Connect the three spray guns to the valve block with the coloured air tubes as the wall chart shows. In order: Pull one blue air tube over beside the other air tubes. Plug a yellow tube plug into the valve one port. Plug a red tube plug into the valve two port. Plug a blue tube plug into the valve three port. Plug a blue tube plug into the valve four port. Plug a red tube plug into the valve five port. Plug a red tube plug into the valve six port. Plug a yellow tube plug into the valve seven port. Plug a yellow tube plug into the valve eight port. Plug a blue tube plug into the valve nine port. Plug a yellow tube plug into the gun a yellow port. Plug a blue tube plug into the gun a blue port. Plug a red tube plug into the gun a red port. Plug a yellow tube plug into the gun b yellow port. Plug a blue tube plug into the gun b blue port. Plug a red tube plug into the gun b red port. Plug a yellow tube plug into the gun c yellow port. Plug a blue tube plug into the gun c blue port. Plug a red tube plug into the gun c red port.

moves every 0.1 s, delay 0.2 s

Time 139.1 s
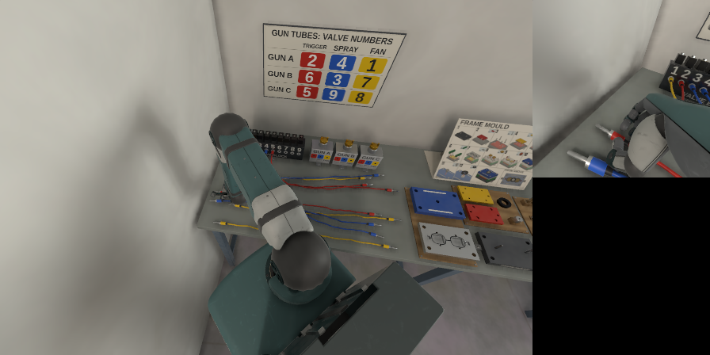C555 R440737392453588503506500600006t518532606i518562607m506543574e470604356 E463555

hold
hold
Rt500505500i501495500
hold
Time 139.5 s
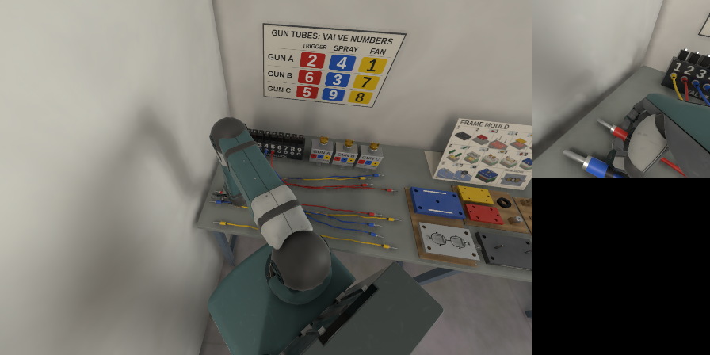C555 R440739392453588503506500600007t518531606i518563608m506543574e470606356 E463555

Ri500495500
Rt500499499i500499499
Rt500502497i500496497m500500498
Rt501506496i502493496m500500497
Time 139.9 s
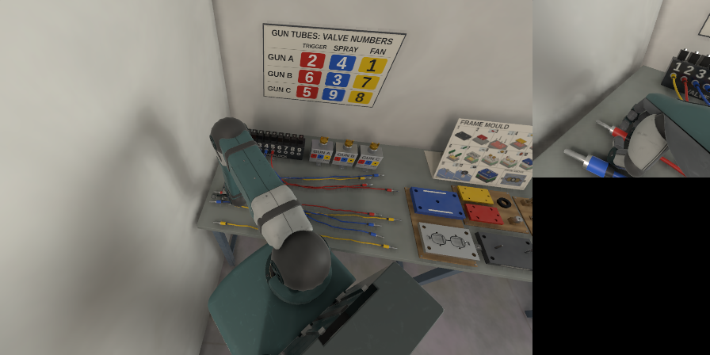C555 R440739392453588503506500600003t518534607i518560608m506543575e470606356 E463555

Rt501507496i501493496m500500497
Rt501508497i501492497m500500497
Rm500500497
Rm500500497
